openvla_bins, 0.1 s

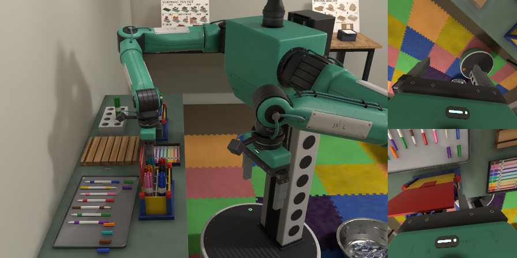R -150 92 1298, 0 88 48, -4 -48 88, 25. L 155 135 859, 0 88 48, -44 -43 79, 110. Base. Camera 850, 0 -88 -48

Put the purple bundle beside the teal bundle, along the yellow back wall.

128 128 128 128 128 128 82 128 128 128 128 128 128 255 128 128 128
